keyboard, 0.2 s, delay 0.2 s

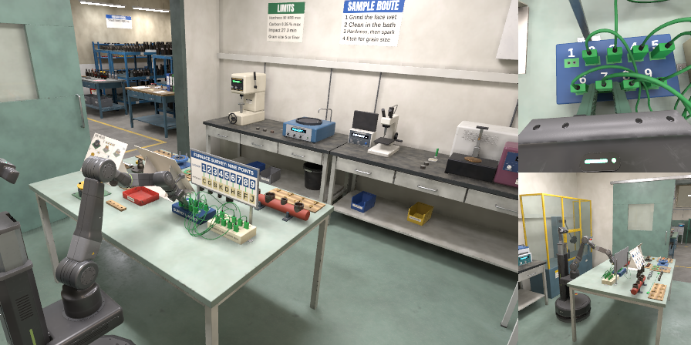R -386 860 1699, 35 82 45, 79 -1 -61, 24. Base. Camera 948, 1 36 93, 100 -4 0

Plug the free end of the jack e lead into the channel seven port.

> f8 s1 x24
